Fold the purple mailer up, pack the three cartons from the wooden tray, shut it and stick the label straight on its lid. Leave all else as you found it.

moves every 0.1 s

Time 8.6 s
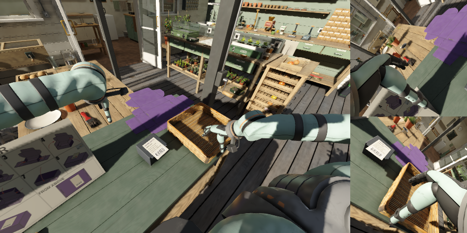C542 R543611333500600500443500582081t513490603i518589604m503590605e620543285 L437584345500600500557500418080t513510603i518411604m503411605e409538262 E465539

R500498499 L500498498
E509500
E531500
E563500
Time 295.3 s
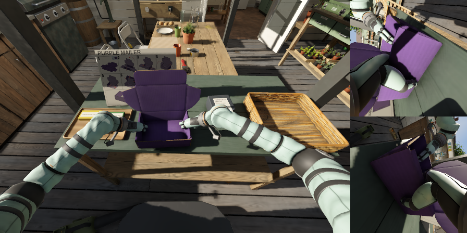C551 R515637343491591541400492498013t512530603i517555604m503556604e597593281 L457640340502591541401506491004t513470604i517454604m504453603e396604260 E500545

hold
hold
R499505499500500503500t504511497i500491498m500495499
R498507499500500506500t504512496
R499507499500501506500t504514496 Li500510496m500508496
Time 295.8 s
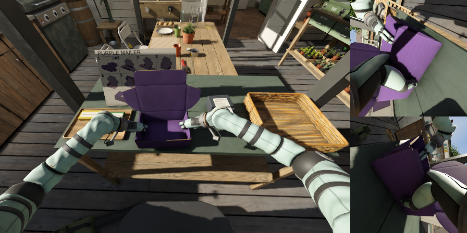C551 R514637343486590541401486498012t511529603i517553604m503554604e597595280 L457640340502591541401506491004t513470604i517454604m504453603e396604260 E500545

R500508499499501504500t504515495
R500510499499500502500
R500509500 Li499508496
R500509500
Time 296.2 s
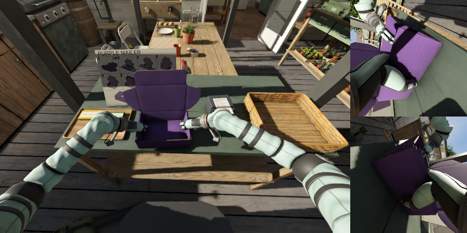C551 R515639343484590541402483499011t511529603i517552604m503554604e597596278 L457640340502591541401506491004t513470604i518454604m504453604e396604261 E500545

R500510500 Lt504475488
R500510500
hold
Rt504514495m501498499
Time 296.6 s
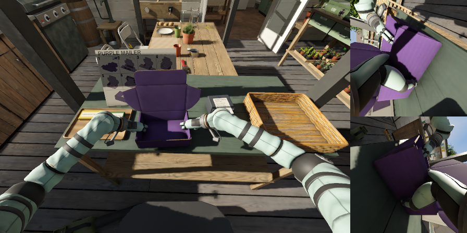C551 R515639343485590540401483499010t510529603i517551604m503553604e597596279 L457640341502591541401506490004t513470604i518454604m504453604e396604261 E500545

hold
hold
R500510501
R500511501
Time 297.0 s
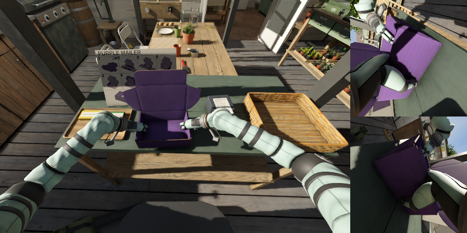C551 R515639344485590540401484499010t510529603i517551604m504553603e597596279 L457640341502591541401506490004t513470604i518454604m504453604e396604261 E500545

R500512501
R501513501
R501513501
hold
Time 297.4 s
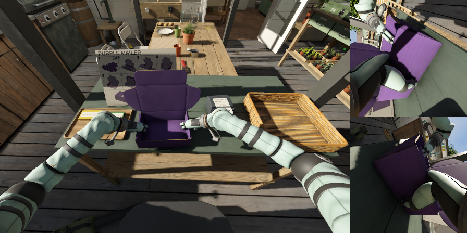C551 R515639344485591540401484500009t510529603i517550604m504552603e597596279 L457640341502591541401506490004t513470604i518454604m504453604e397605261 E500545

hold
hold
Rt504511497i500498499m500500501
Rt504509498i501500500m500501501
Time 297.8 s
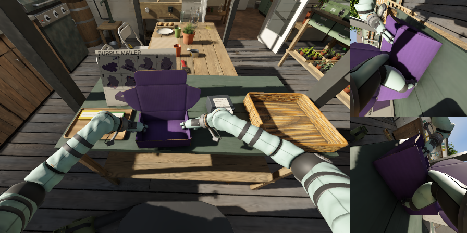C551 R515639344485591540401484500009t510529603i517550603m504552604e597596280 L457640341502591541401506490004t513470604i518454604m504453604e397604261 E500545

Rt504507498i501501500
R501512501m500501500
Rt503506499i500501500
Rm500501500
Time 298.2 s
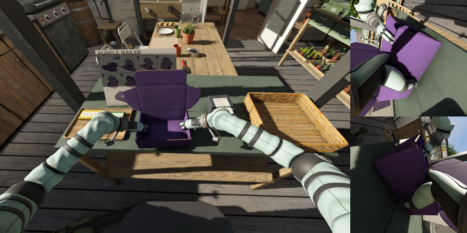C551 R515639344485591539401484500012t510528603i518552604m504554604e597596279 L457640341502591541401506490004t513470604i518454604m504453604e397604261 E500545

Rt503506499
Rt503506499
hold
hold
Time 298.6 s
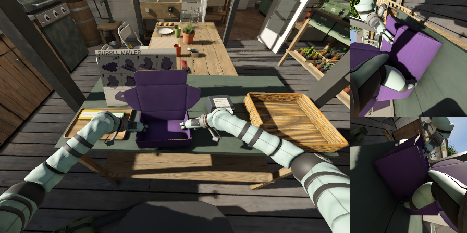C551 R515639344485591539401483499014t510527604i518553604m504554604e597596279 L457640341502591541401506490004t513470604i518454604m504453604e397604261 E500545

Ri500500501
Rt503506498
hold
Ri500499499
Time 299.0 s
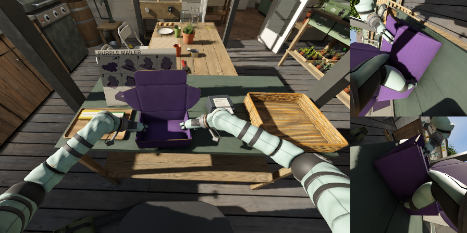C551 R515639344485591539401484499014t511527603i518554605m504555604e597596279 L457640341502591541401506490004t513470604i518454604m504453604e397604261 E500545

hold
hold
hold
hold
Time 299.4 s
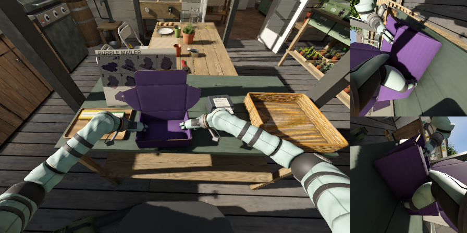C551 R515640344485591539401484499014t511527603i518554604m504555604e597596279 L457640341502591541401506490004t513470604i518454604m504453604e397604261 E500545

hold
hold
hold
hold
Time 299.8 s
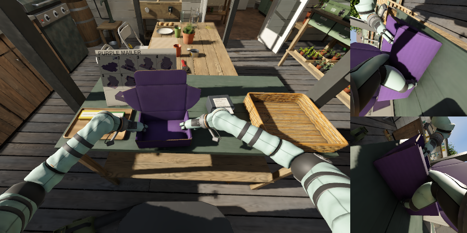C551 R515640344485591539401484499014t511527603i518553604m504555604e597596279 L457640341502591541401506490004t513470604i518454604m504453604e397604261 E500545

hold
hold
hold
hold
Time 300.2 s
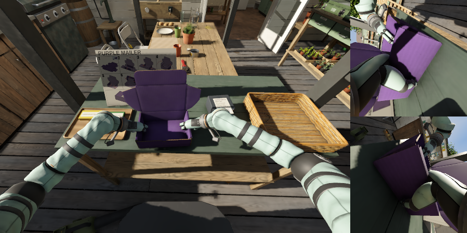C551 R515640344485591539401484499014t511527603i518553604m504555604e597596279 L457640341502591541401506490004t513470604i518454604m504453604e397604261 E500545

hold
R501508500501499500500t503508498i500498500
R501506500501499499500t504517494i500492498m500496499
R500504500502499499500t505526488i499486494m500493497
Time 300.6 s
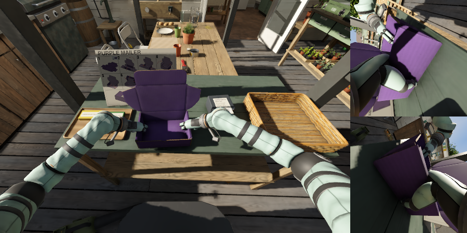C551 R515640343486591539401485499012t511528603i518552604m504554604e597596279 L457640340502591541401506490004t513470604i518454604m504453604e396604261 E500545

R500503499502499499500t505526488i499486494
R499502499501499498500t505527488i499487495m500493498
R499502499501499498500
Rm500497499 Lt505475488
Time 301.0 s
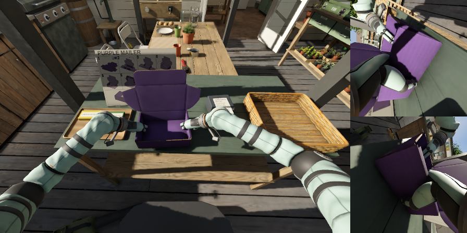C551 R515639343489591540401489499004t511531603i517547602m504549603e596595280 L457640340502591541401506491004t513470604i518454604m504453604e396604260 E500545

R498502499t505526487i500493497m500498499
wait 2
R499504499501499504500t504522490i500495498m500499499
R499506499501499506500t503519492i500497499
R500508500t503517493i500499500m500501500
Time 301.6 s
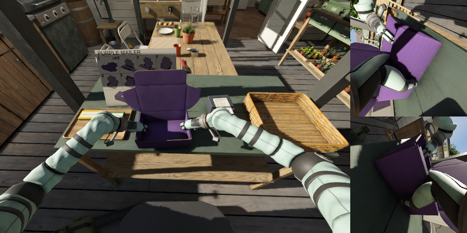C551 R515639343486591540401485499005t511529603i517546602m504549602e597596279 L457640340502591541401506491004t513470604i518454604m504453604e396604260 E500545

R500509500501499503500t504517494i500498500
R501511501t504516494i500498499m500501501
R501512501t504515494i500499499
Rt504515495
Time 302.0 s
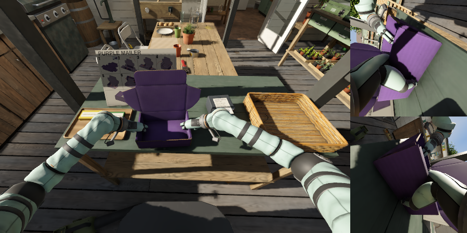C551 R515640344486591540401484500006t511529603i517546602m504550603e597596280 L457640341502591541401506491004t513470604i518454604m504453604e397605261 E500545

Rm500501500
Rt503514495
Ri500499500
hold
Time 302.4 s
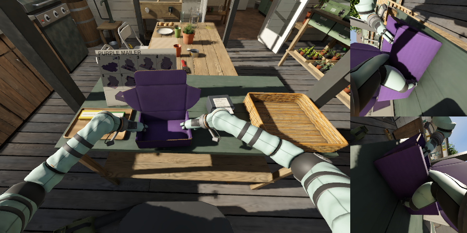C551 R515640344486591540401484500007t510529603i517547602m504551603e597596280 L457640341502591541401506490004t513470604i518454604m504453604e397605261 E500545

hold
R501512501t504512496i500501500
R501513501t503508498i500503501m500502501
R502514501t503506499i500504501
R502515501t503505499i501504501m500503501
